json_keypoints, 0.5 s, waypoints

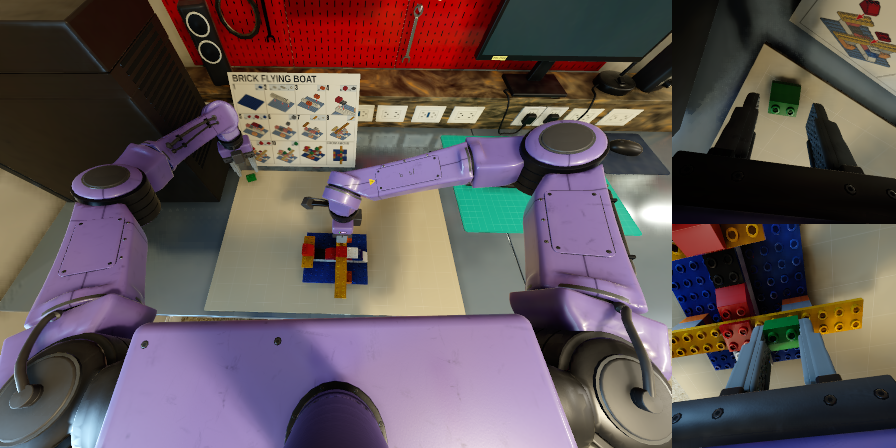R 384 -24 91, 0 0 -100, 100 -6 0, 30. L 652 300 60, 0 0 -100, 32 -95 0, 48. Base. Head -1 63. Camera 113 -1 683, 45 -1 -89, -2 -100 0
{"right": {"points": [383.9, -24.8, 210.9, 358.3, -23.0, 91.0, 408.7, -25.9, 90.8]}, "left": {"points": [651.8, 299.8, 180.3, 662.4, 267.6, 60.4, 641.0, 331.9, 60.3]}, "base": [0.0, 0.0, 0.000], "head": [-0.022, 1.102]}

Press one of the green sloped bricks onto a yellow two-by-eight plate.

{"right": {"points": [384.0, -24.9, 194.3, 373.6, -24.0, 74.3, 393.6, -25.1, 74.3]}, "left": {"points": [651.8, 300.1, 180.5, 662.5, 267.6, 60.5, 641.9, 332.1, 60.4]}, "head": [-0.022, 1.100]}
